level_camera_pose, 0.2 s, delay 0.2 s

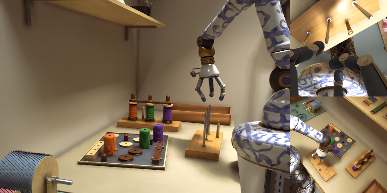R 301 186 1292, 15 98 -9, 97 -13 20, 46, tips 0 -36 147, -8 -4 128, -41 23 148. Base. Camera 1189, 0 14 99, 100 -2 0
R575546573515598491597487520046t500500500i500500500m500500500 B500500500

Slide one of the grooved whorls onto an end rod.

R552553564517597481593491535054t500501500i493495490m496502499
